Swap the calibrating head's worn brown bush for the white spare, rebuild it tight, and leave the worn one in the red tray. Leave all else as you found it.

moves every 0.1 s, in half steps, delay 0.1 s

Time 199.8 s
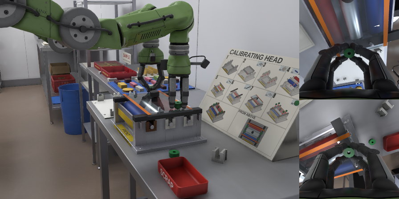C516 R519567471500600499511499401005t519489647i518510646m482510646r482490647e454509430 L499567522500600500401500483001t519509646i518492645m482490647r482509646e424521509

R498498498500388500500r500501499 L498498498498388500500
R498498498500394500500t500498500i500503500m500504500r500498499 L498498498500392500500i500499501
R498498498500430500500t500492500i500508500m500510500r500492499 L498498498500430500500t500502500i500497501m500498500r500503500
R498498498500478500500t500491500i500509500r500491499 L498500498500478500500t500506500i500494501m500495500r500506501
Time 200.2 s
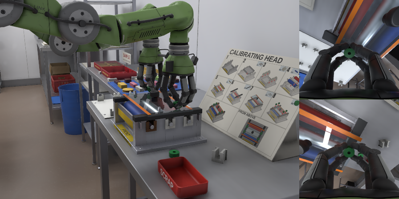C516 R519567471500600500579500438008t519488646i518512646m482512646r482489646e453506430 L499567522500600500444500417002t519509647i518492646m482490646r482509646e425523510

R498498500500538500500t500494500i500506501m500505500r500494501 L498500498500538500500t500508500i500491501m500492500r500509501
R498498500500588500500t500499500i500502500 L498498498500588500500t499507500i500491501m500492500r500508501
R498498498500610500500 L498498500500610500500m500495500
R498500498500612500500i500499500 L498498500500614500500t500501500i500498500
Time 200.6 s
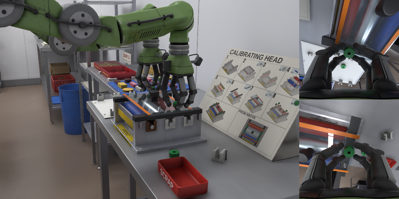C516 R519567471500600500550500413021t519481646i518519646m482518646r482481646e454507430 L499567522500600499416500445018t518517647i518483647m482483646r482517647e424523510

R498500500500612500500 L498498500500612498500
R498498500500614498500 L498500498500612498500
R498498498500614498500e502508502 L498500498502612500500
R498498498500612500500 L498498498502612500500e500480500
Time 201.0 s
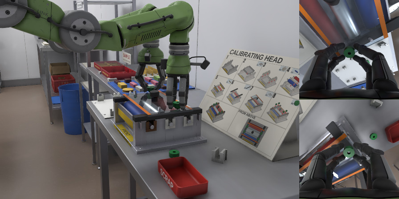C516 R519567471500600500466500406020t519482646i518518646m482518646r482482646e454511430 L499567522500600499404500528020t519518647i518482647m482482646r482518647e424521509

R498498498500612500500 L498498500500614500500
R498500500500612500500 L498498500500614500500
R498500500500612500500 L498498498500612500500
R498498500500612500500 L498498500500612500500
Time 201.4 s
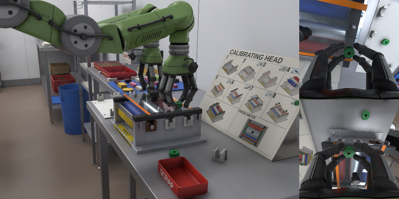C516 R519567471500600500407500464020t519482646i518518646m482518646r482482646e454513430 L499567522500600500459500591020t519518647i518482647m482482646r482518647e423517509

R498498500500612500500 L498500500500612498500
R498498498500612500500 L498500498500612498500
R498500498500612500500 L498498498500612500500
R498498500500614500500 L498498498502612500500
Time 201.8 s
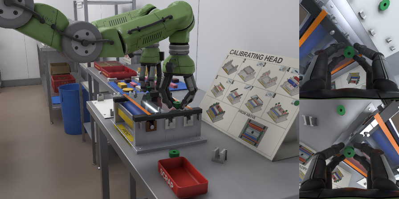C516 R519567471500600500412500547020t519482646i518518646m482518646r482482646e454517430 L499567522500600499542501591020t519518647i518482647m482482646r482518647e423515509

R498500498498614500500 L498498500502612500500
R498498498500612500500 L498498500500612500500
R498498500500612500500 L498498498500614498500
R500498500500612500500 L498498498500612498500e498480500
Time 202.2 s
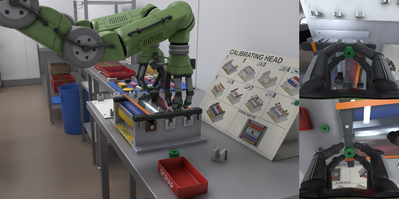C516 R519567471500600500478500598020t519482646i518518646m482518646r482482646e455520431 L499567522500600500596500528020t519518647i518482647m482482646r482518647e423512509

R498500498500612500500 L498498500500612500500
R498498498500612500500 L498498500500612500500
R498498498500612500500 L498500498500612498500
R498498500500612498500 L498500498500612498500
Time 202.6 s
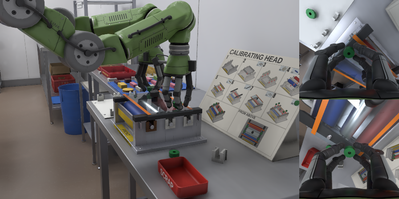C516 R519567471500600500560500580020t519482646i518518646m482518646r482482646e456523431 L499567522500600499584500445020t519518647i518482647m482482646r482518647e423508509

R498500500500612498500 L498498500502614500500
R498498498500612500500t500501500i500498500m500498500r500502500 L498498500502614500500t500498500i500503500m500502500r500497500
R498498498500612500500t500504500i500495500m500495500r500505500 L498498498500612500500t500495500i500505500m500505500r500494500
R498498498500608500500 L498498498500606500500i500505500
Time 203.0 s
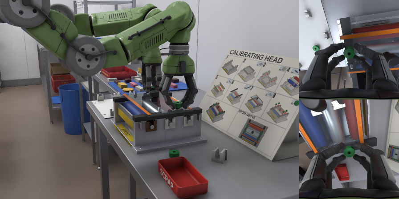C516 R519567471500600500600500507019t519482646i518517646m482518646r482482646e456525431 L499567522500600500513500401017t519517647i518483647m482482646r482517647e422505509

R498500500500570500500t500504500i500495500m500495500r500505500 L498498500500570498500t500495500i500505500m500505500r500494500
R498498500500526500500t500504500i500496500m500496500r500504500 Lt500499500i500501500m500501500r500498500
Rt499500500i500499500m500499500r500501500 L498498500500504500500t500496498i500507497m500506498r500493497
R498498498t500504499i500493498m500493498r500507498 Lt500493497i500512495m500511496r500488495
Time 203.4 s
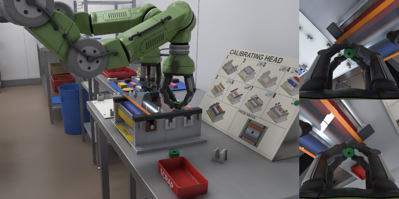C516 R519567471500600500594500465009t519487646i518512647m482512647r482488647e457526432 L499567522501600500471500404008t519512646i518488647m482487646r482512647e422503509

Rt500506498i500490496m500490496r500510496 Lt500489495i500516493m500515493r500483492
R498498498500494500500t500505498i500492497m500493497r500507497 L498498498500494500500t500494498i500509496m500509496r500488495
R498498498500456500500t500504498i500492497m500495498r500505498 L498498498500456500500t500497499i500507497m500506497r500490496
R498498498500412500500t500505498i500491496m500494497r500506497 L498498498500412500500r500491496
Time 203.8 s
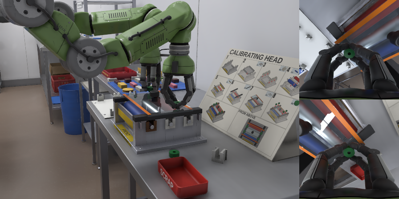C516 R519567471500600500596500472004t519489646i518510646m482507645r482493645e456526432 L499567522500600500477500403000t519508645i518493645m482491645r482509646e422503509

R498498498502392500500t500506498i500489496m500492497r500508497 L498496498500392500500m500507497r500491496
R498498498502388500500t500507497i500488495m500491496r500510496e498484498 L498498498500388500500t499495498i500508496m500509496r500490495e502508502
R498498498500388500500t500508497i500487494m500489495r500511495 L498498498500386500500i500509496m500510496r500489495
R496498499500388500500t499509497i500486494m500489495r500512495 L498496498500388500500
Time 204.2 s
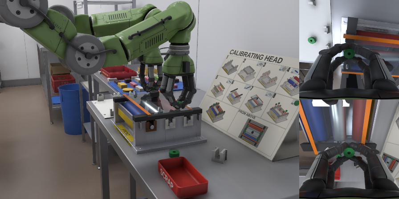C516 R519567471500600500587500550001t519491645i518508646m482507645r482493645e456524431 L499567522500600500555500417000t519508645i518493644m482491645r482508645e422506509

R498498498500388500500t499507497i500488494r500510495 L498496498500388500500
R498496498500386500500t499504499i500490496m500491497r500508497 L498496498500388500500i500508496
R498496498500386500500t499502499i500493497m500495498r500505498 L498496498500388500500m500509496r500490495
R497498496500388500500t499501500i500496498m500497499r500503499 L498498498500386500500t500496498i500507497r500491496
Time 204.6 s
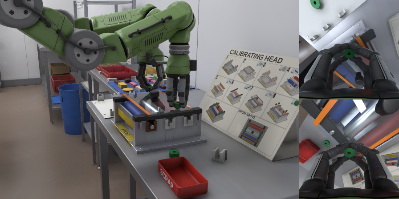C516 R519567471500600500518500598000t519493645i518508646m482507645r482494645e455522431 L499567522500600499599500487000t519508645i518493644m482491645r482508645e422509509

R497498496500388500500t499500500i500497499m500498499r500502499 L500498498500386500500
R497498496500388500500t500499500i500498499m500499500r500501500 L500496498500388500500m500508497
R498498498500388500500i500498499m500499500r500499500 L500496498500388500500
R498498498500388500500t500499500i500499499m500500501 L500498498500388500500
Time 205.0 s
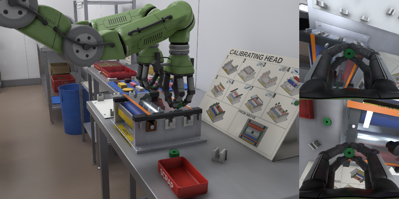C516 R519567471500600500438500578001t519492645i518509646m482508646r482493645e455519431 L499567522501600500575500567000t519508645i518493645m482491645r482508645e422513509

R497498496500386500500t499499501i500499500r500499500 L500498500500386500500
R497498496500386500500m500501500 L500496500500386500500
R497500496500388500500 L500496498500388500500
R497500496500388500500 L500498500500388500500
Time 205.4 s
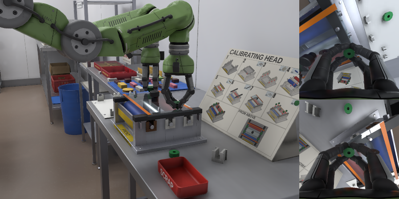C516 R519567471500600500400500504001t519491646i518509646m482507646r482492645e454516430 L498567522500600500498500600000t519508645i518493645m482491645r482507645e423516509

R499500496500388500500e500478500 L500498500498388500500
R500498498500388500500 L498496500500388500500
R500498498500386500500i500501500r500499501 L498498500500386500500
R498500498500386500500t500499500 L500498500500386500500m500509496e504504501
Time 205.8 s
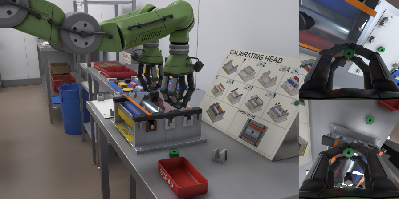C516 R519567471500600500432500427001t519491646i518509646m482508645r482492645e454512430 L498567522500600500423500564000t519508645i518493645m482491645r482507645e423519509

R498498498500388500500m500502501 L498496500500388500500
R498498498500388500500 L498498500500388500500
R498500498502386500500 L498498500500388500500
R498500498502388500500 L498496500500388500500
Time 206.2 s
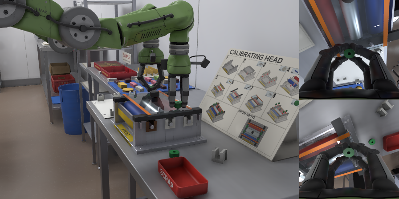C516 R519567471500600500511500401002t519491646i518509646m482508646r482491646e454509430 L499567522500600500401500483000t519508645i518494645m482491645r482508645e424521509

R498498498500388500500 L498496498500386500500
R498500498500392500500 L498498498500392500500
R498500498500430500500t499496501i500503501m500505501r500496501 L498498498500430500500t499500499i500502498m500503498r500496497
R498498498500478500500t499489501i500510501m500512501r500489501 L498496498500480500500t499510501i500490501m500492501r500508500
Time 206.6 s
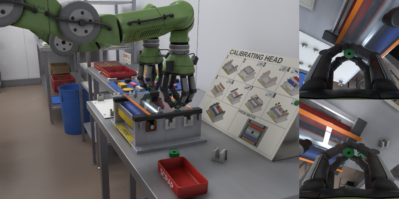C516 R519567471500600500579500439002t519491646i518509646m482508646r482491646e454506430 L499567522500600500444500417000t519508645i518494644m482491645r482508645e425523509

R498500498500536500500t499484501i500516501m500517501r500484501 L498498498500536500500t499517502i500482502m500484502r500517501
R498498498500584500500t500486500i500514500m500514500r500486500 L498498498500582498500t500517502i500481503m500483502r500518502
R498496500500604498500t500493500 L498498498500602498500t500509501i500487501m500489501r500514501
R498498500500608498500 L498498500500606500500i500494500r500506500
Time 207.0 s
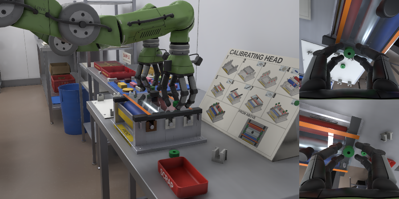C516 R519567471500600500552500414032t519475647i518524647m482524647r482476647e454507430 L499567522501600500418500443032t518525647i518477647m482476647r482523647e424523509

R498500500500608500500 L498500500500606500500i500498500r500501500
R498498500500608500500 L498500500500606500500
R498498500500608500500 L498498500500606500500e498482500
R498498498500606500500 L498498500502606500500
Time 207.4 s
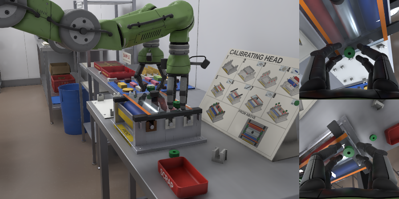C516 R519567471500600500472500404036t518474647i518526647m482526646r482474647e454510430 L499567522500600499402500520037t518526647i518473647m482474647r482526647e424521509

R498498498500606498500 L496498499502606500500
R498498498500608498500 L496498499500606500500
R498500498500606500500e504506501 L498500498500604500500
R498500500500606500500 L498500498500604500500
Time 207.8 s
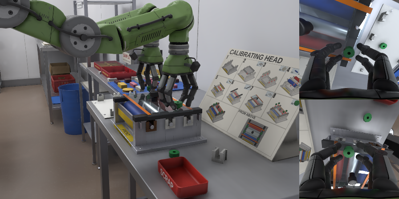C516 R519567471500600500411500455036t518474647i518526647m482526646r482474647e454514430 L498567522500600500447500585037t518526647i518473647m482474647r482526647e423518509

R498498500500608500500 L500498500500606500500
R498498498500608500500 L498498500500606500500
R495498495500606500500 L492498503500606498500
R490500492500606500500 L489498506500606498500
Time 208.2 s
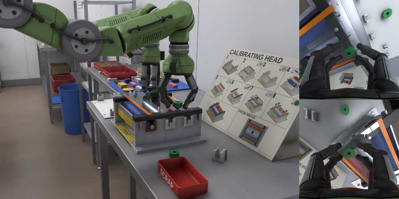C516 R519567471500600500406500534036t518474647i518526647m482526646r482474647e454516430 L498567522500600500525500597037t518526647i518473647m482474647r482526647e423515509

R487498494500608500500 L490498510500606500500
R483498497500608500500 L494498513502606500500
R482498503500606500500 L500500514502606500500
R483500507500600500500t500503500i500497500m500498500r500503500 L505500515500600500500t500497500i500502500m500502500r500498500e507478507
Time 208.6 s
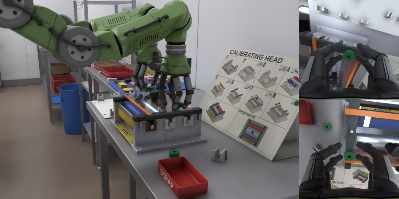C516 R516567470500600500461500592036t518474647i518526647m482526646r482474647e453520429 L497567525500600500587500549037t518526647i518473647m482474647r482526647e422513510

R489500506500566500500t500505500i500495500m500495500r500505500 L504498509500564500500t500494500i500505500m500505500r500495500e507482505
Rt500505500i500495500r500505500 Li500505500m500505500
Rt500504500i500495500m500495500r500505500 L498498498500504498500t500496500i500505500m500505500r500495500
Rt500502499i500496499m500497499r500504499 Lt500497499i500503499m500503499r500497499
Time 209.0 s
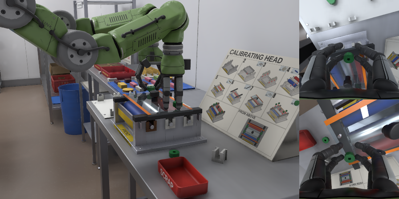C516 R515567471500600500499500600026t518479647i518522647m482522647r482478647e452522429 L498567526500600500599500512027t518521647i518478647m482478647r482522647e423510511

R498498498t500505498i500492497m500492497r500508497 Lt500494498i500508497m500509497r500492497
Rt500508497i500487495m500486495r500514495 Lt500491496i500513495m500514495r500487495
R500498498500496500500t500509497i500487495m500484494r500515494 L498498500500494500500t500491496i500514495m500516494r500484494
R499498494500460500500 L491498497500458500500t500494498i500509497r500486495
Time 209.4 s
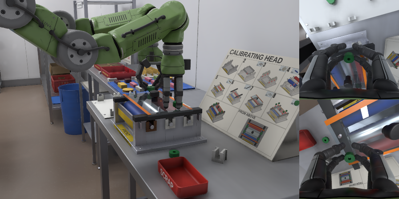C516 R515567471500600500498500600009t518486644i518511643m482521646r482481646e452522429 L498567526500600499599500512009t518513644i518488643m482480646r482519646e422510511

R502498486500418500500t500494503i500510504m500498501r500500501 L485498495500418500500t500508503i500491504m500501500r500500501
R503496483500396500500m500498501 L484496493500398500500m500501501
R505498485500392500500t500493503 L486498488500394500500t500508503m500502501r500499501
R510500488500394500500m500496500 L489500486500394500500
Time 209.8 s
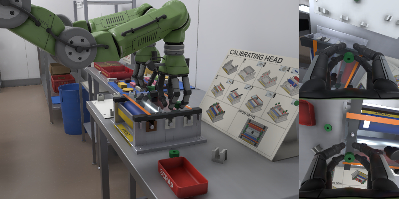C516 R516567468500600500440500580017t518483646i518516646m482521647r482479647e451520428 L496567525501600500574500567018t518518646i518484646m482478647r482521647e420513510

R512498490500394500500t500499500r500502500 L491500485498394502500m500504500
R513498494500392500500 L493500485498394502500m500504499
R513500496500392500500m500496499r500503499 L497498484500394500500r500496499
R514498500500392500500m500496499r500504499e511476502 L499498484500394500500
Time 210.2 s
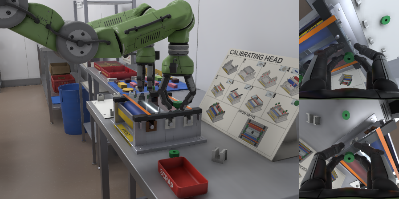C516 R519567467500600500401500512021t518481647i518519646m482520648r482479648e453517428 L494567522500600500502500600022t518519646i518481646m482479648r482521647e419517509

R515498503500394500500 L503498485498394500500m500504498r500496499
R513498506502394498500m500495498r500505498 L506498487498394500500r500496499
R510498508502392498500 L508498488500396500500m500505498
R508498511500392500500r500505498 L510498490500396500500r500495498
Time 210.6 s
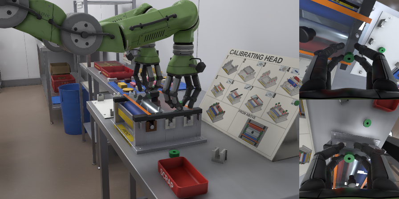C516 R522567467500600500423500436021t518481647i518519646m482520647r482479647e455512429 L495567519500600500429500571022t518519646i518481646m482479647r482520647e420520508

R506498513500394500500r500506498 L513498492500394500500
R503498516500394500500r500507498 L513498496500394500500
R499498516500392500500 L514498498500394500500m500505498
R495496515502392500500r500507498 L513496502500394498500
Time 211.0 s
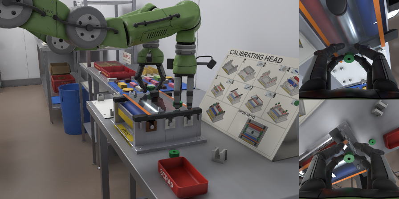C516 R524567471500600499495499400021t518481647i518519646m482520647r482479647e457508431 L499567518500600500400500498022t518519646i518481646m482480647r482520647e424522508

R492498514502394500500m500495498r500507498 L513498506500396498500m500506498r500494498
R490498512500402500500r500508498 L509498506500402500500
R490498510500410500500 L508496509500410500500
R491494506500430500500m500494498r500508498 L505492507500432498500m500506499r500493498
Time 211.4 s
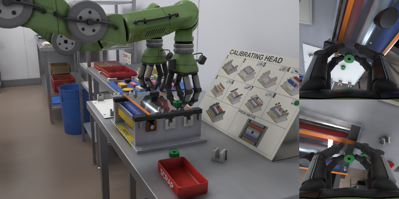C516 R523566474500600500566500425021t518481647i518519646m482520647r482480647e457505432 L502567519500600500430500429022t518519646i518481646m482480646r482520647e427523509

R494484501500466500500r500508498 L500484502500466498500
R496478499 L498478500
R498474498 L498476498r500492498
R498478498500500500500m500493498r500508498 L498478498
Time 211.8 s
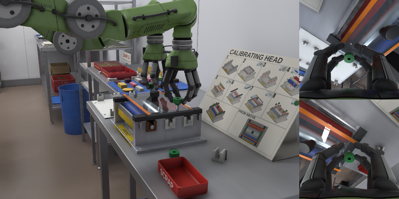C516 R522563474500600500582500443021t518481647i518519646m482520647r482480647e457503432 L502563520501600500448500415022t518519646i518481646m482480647r482520647e428522509

R498484500 L498484500
R498492500m500492498r500509498 L498492500m500507498
hold
hold
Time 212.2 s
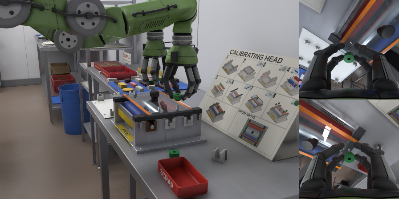C516 R522561474500600500582500443021t518481647i518519646m482521647r482480647e457502433 L503561520501600500448500415022t518519646i518481646m482480647r482520647e429521509

Rm500491498 Lr500492498
Lm500508497
R492498489500520500500r500509497 L487498506500518500500
R479498471500564500500m500490497 L467498520500556500500
R465498453500596500500 L443498536500586500500m500508498r500491498
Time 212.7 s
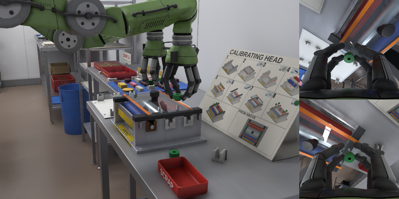C516 R522560474500600500578500438021t518481647i518519646m482521647r482481647e456502432 L502561520501600500443500418022t518519646i518481646m482480647r482520647e428521509

R457498443500608500500 L420498553500596500500
R455498439500608500500e453518464 L405502561500596500500
R457500439500608500500m500489497 L402512564502596502500
R459502438498608500500r500509496 L406530563502596502500m500509497
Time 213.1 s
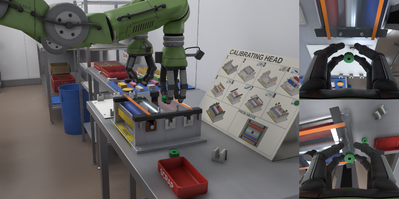C516 R514560462500600501512501401021t518481647i518519646m482521647r482481647e446507424 L486561531501600499404501473022t518519646i518481646m482480647r482519647e415522511

R459502438498608502500 L415552560500596502500r500491497
R459504440500608502500 L422570554500596502500m500510497
R461506440498608502500m500489496 L427580549502596502500
R461514442498608502500 L438582541502596502500
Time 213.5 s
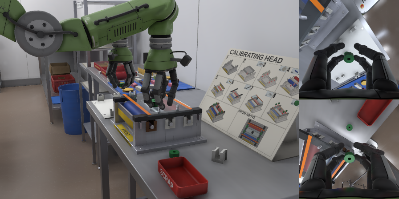C516 R504560449501600501435501424021t518481647i518519646m482520647r482480646e435512417 L467571544500600499410501544022t518519646i518481646m482480647r482519647e400525510

R465532449498608502500 L458580526502596500500
R473550462498606502500r500510497 L478572512502578500500m500510497
R484564476498606500500m500489497 L491560504502540500500
R492570487498608500500r500511497 L498540500m500511497r500491496
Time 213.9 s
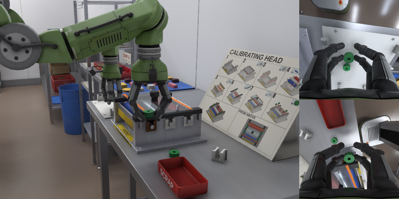C516 R497567438500600501400500496021t518481647i518519646m482519647r482480646e426519412 L457588550500600499458501591022t518519646i518481646m482480647r482519647e394528508

R495570493500608500500
R497570494500608500500 L500502498
R495570497500608500500m500489496
R495564497500588500500r500512497
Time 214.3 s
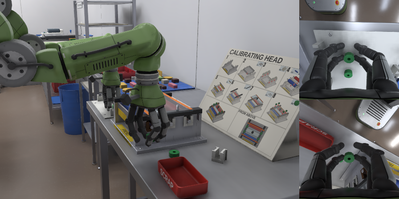C516 R496583436500600500429500570021t518481647i518519646m482519647r482480647e424527412 L458594551500600500462500593022t518519646i518481646m482480647r482520646e394529508

R498552498502544498500
R498536500502512498500t500495500i500505500m500494497r500507497 Lt500506500i500494500m500505497r500496497
R498516500t500492500i500508500m500499497r500503497 Lt500508500i500492500m500501497r500500497
Rm500500497r500501497 L498500500m500499497r500501498
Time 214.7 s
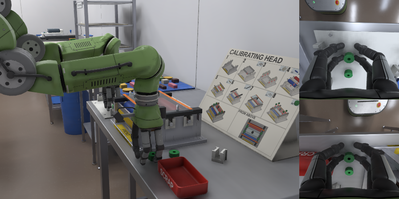C516 R496595436500600500462500593023t518480647i518520646m482519647r482480647e423531411 L457594550500600500462500593024t518520646i518480646m482481647r482520646e393529507

R498498498m500501498r500500498 Lm500498498r500501499
Rm500501499r500499499 Lm500497500r500502500
Rm500502500r500498500 Lm500497501r500502501
Rm500502501r500497501 Lm500495502r500504502
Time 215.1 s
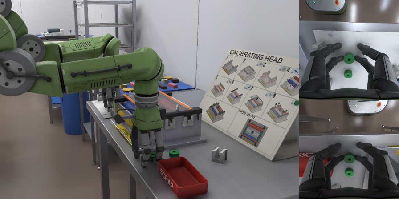C516 R496595436500600501462499593037t518473647i518526646m482522644r482479645e423531411 L457594551500600500462500593037t518527646i518474646m482478644r482522644e393529507

Rm500504502r500496502 Lm500496502r500504502
Rm500504502r500496502
R498490500r500497501 L500488500i500499500m500498500
R498472498 L500464498m500499500r500501500
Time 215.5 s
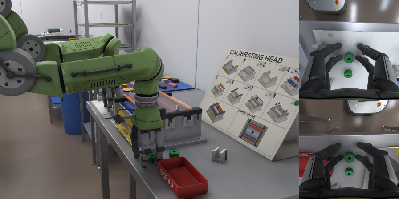C516 R496595436500600501462499593037t518473647i518527646m482525646r482475646e423531411 L457594551500600500462500593037t518527646i518474646m482474646r482526646e394529507

R506452497 L498436498e500478500
R521436490e524480508 L498408500
R542426484e543474513 L498388498
R565426476 L501380496
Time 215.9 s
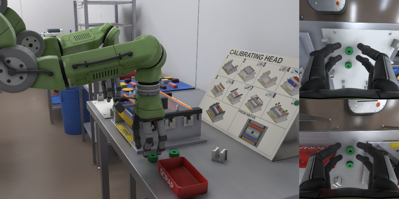C516 R498586435501600501462499593037t518473647i518527646m482526646r482473647e425529412 L457581551500600500462500593038t518527646i518473646m482473646r482527646e394525507

R580426472 L515390483
R584428471 L539418459
R573438475 L559450433
R554452482 L572478414
